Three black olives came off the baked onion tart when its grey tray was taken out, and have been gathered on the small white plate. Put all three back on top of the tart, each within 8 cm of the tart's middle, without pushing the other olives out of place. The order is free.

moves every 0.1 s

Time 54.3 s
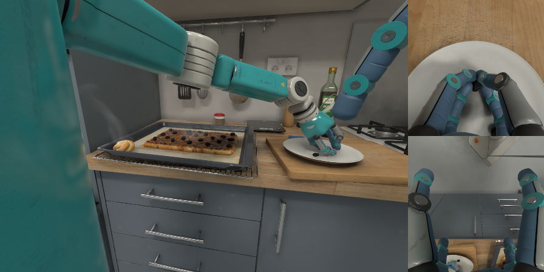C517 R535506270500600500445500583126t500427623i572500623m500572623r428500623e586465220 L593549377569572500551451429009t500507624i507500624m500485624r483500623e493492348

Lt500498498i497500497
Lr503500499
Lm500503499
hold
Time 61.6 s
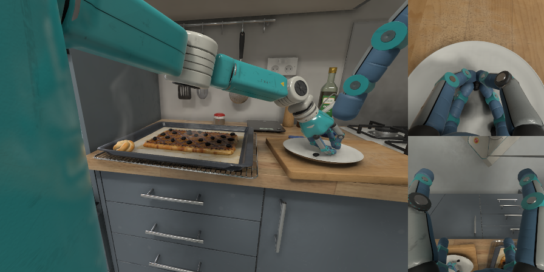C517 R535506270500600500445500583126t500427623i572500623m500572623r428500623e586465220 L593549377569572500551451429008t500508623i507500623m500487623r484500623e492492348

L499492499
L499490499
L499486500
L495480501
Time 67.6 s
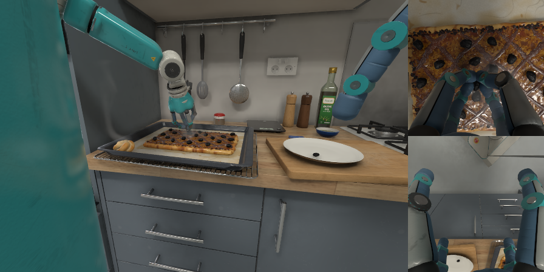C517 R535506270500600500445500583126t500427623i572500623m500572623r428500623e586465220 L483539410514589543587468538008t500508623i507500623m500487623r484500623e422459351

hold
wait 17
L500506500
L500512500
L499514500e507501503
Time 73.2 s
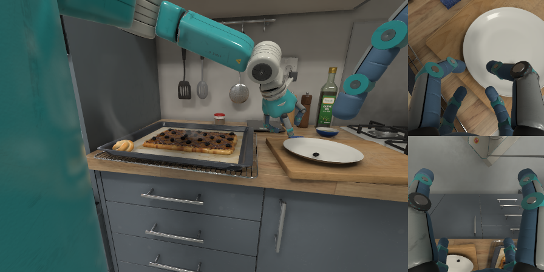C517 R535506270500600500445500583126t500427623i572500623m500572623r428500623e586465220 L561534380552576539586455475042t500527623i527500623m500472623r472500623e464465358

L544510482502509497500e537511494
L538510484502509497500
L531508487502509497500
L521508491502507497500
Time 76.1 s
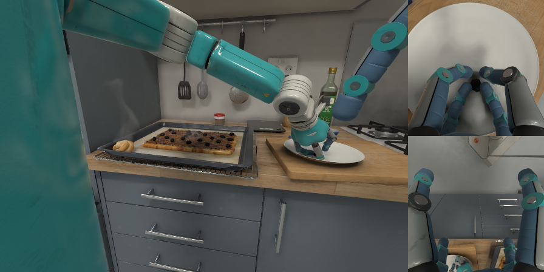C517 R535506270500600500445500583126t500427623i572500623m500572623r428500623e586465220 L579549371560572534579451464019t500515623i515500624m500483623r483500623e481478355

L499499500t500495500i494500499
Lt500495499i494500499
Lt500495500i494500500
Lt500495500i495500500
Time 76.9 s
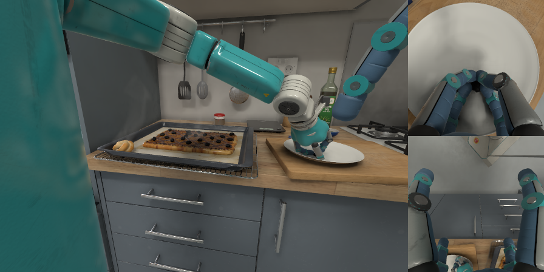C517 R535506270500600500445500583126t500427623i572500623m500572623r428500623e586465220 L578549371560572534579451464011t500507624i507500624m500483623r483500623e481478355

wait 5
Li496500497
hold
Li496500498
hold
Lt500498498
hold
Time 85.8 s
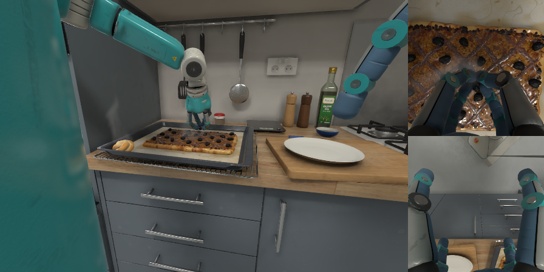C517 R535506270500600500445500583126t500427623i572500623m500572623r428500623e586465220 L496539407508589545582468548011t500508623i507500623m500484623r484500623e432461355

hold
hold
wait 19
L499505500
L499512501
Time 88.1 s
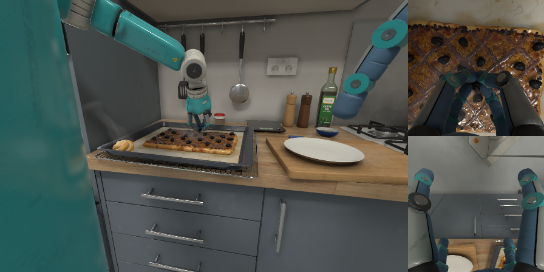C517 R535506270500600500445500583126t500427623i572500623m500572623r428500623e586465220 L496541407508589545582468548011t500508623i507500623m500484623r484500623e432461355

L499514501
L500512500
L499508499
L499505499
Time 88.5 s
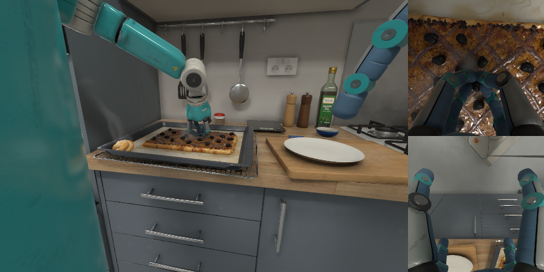C517 R535506270500600500445500583126t500427623i572500623m500572623r428500623e586465220 L496546408508589545582468548011t500508623i507500623m500484623r484500623e434463356

Lt500503500i503500500m500500499r500500499
Lt500512500i512500500m500496500r496500500
Lt500517500i518500500m500493500r493500500
Lm500493500r493500500
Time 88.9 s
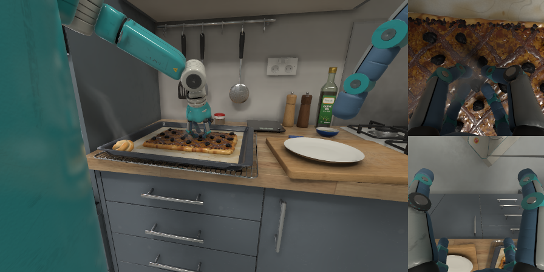C517 R535506270500600500445500583126t500427623i572500623m500572623r428500623e586465220 L496546407508589545582468548028t500521623i519500623m500479623r480500623e434463356

hold
Lt500502500i504500500m500498500
Lr499500501
hold
Lt500499500
Li499500500
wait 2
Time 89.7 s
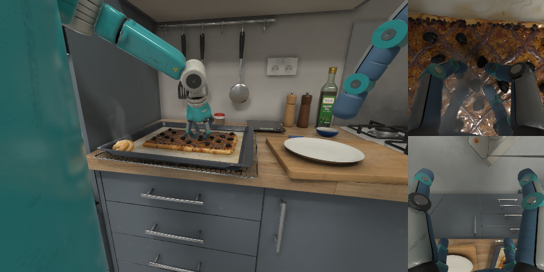C517 R535506270500600500445500583126t500427623i572500623m500572623r428500623e586465220 L496546407508589545582468548035t500524623i524500623m500476623r476500623e434463356

L499493499501501500500
L498486498
L497477495502501499500
L495470491503502499500
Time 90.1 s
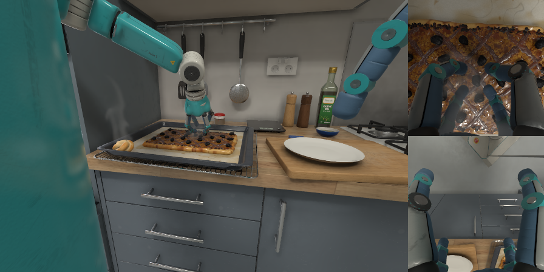C517 R535506270500600500445500583126t500427623i572500623m500572623r428500623e586465220 L495539406510588547582466546035t500524623i524500623m500476623r476500623e431461355

L490464486504503499500
L486462480504503499500
L482463475504503499500
L481466472505503499500
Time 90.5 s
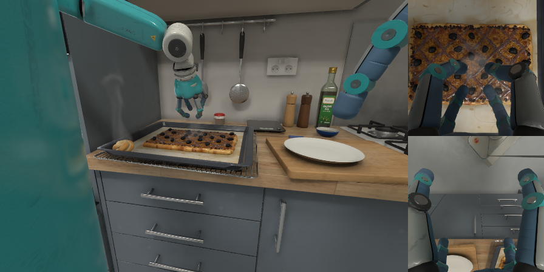C517 R535506270500600500445500583126t500427623i572500623m500572623r428500623e586465220 L490525399513585551583463541035t500524623i524500623m500476623r476500623e419456349

L481474472505503499500
L483481475504503499500
L487489481503502499500
L491495486502501499500
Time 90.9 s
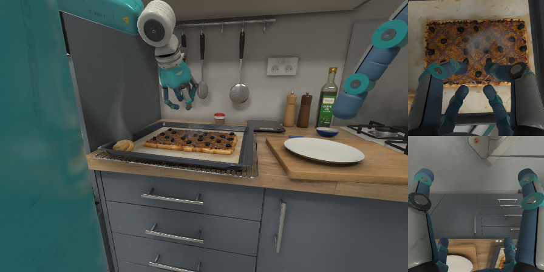C517 R535506270500600500445500583126t500427623i572500623m500572623r428500623e586465220 L483517388517581556584459534035t500524623i524500623m500476623r476500623e407454341

L495498493
hold
L500499500
hold
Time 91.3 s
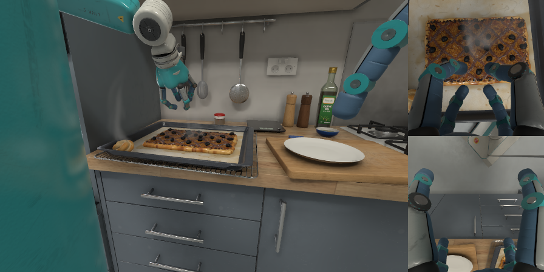C517 R535506270500600500445500583126t500427623i572500623m500572623r428500623e586465220 L482517387517581556584459534035t500524623i524500623m500476623r476500623e406453339

hold
hold
hold
hold
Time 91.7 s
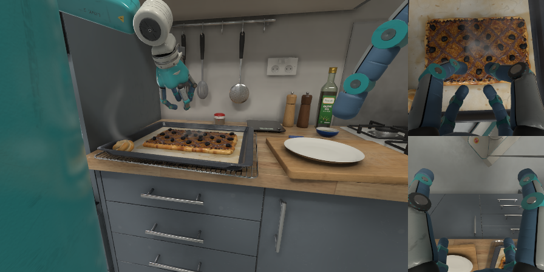C517 R535506270500600500445500583126t500427623i572500623m500572623r428500623e586465220 L482517387517581556584459534035t500524623i524500623m500476623r476500623e406454339

hold
hold
hold
hold
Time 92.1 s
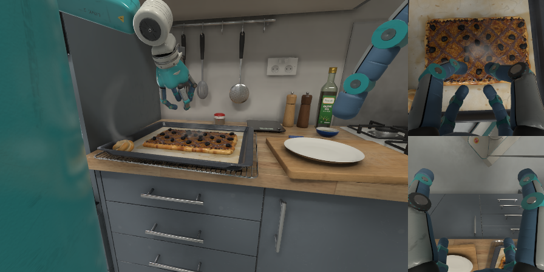C517 R535506270500600500445500583126t500427623i572500623m500572623r428500623e586465220 L482517387517581556584459534035t500524623i524500623m500476623r476500623e406454339

done
